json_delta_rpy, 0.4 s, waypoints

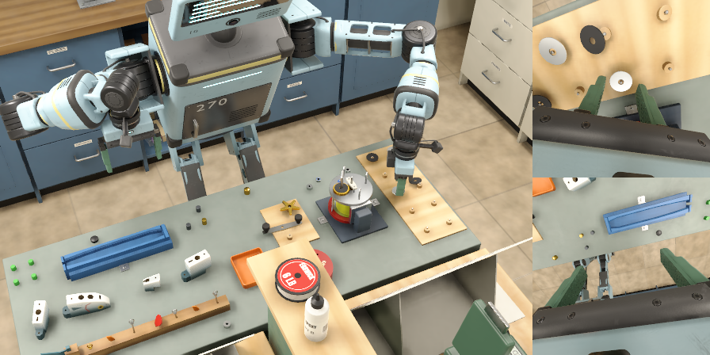R 374 -333 288, 0 -1 -100, -1 -100 1, 110. L 502 353 38, 0 0 -100, 87 -50 0, 46. Base. Camera 1603 -481 1424, -65 26 -71, 39 92 -2

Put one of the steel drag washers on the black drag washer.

{"right": {"position": {"x": -0.2, "y": 0.2, "z": 0.1}}, "left": {"position": {"x": 0.4, "y": -0.4, "z": -16.0}, "rotation": {"roll": 0.4, "pitch": 0.3, "yaw": 0.0}}, "base": {"forward": -0.2, "left": 0.1, "turn_left": 0.0}}
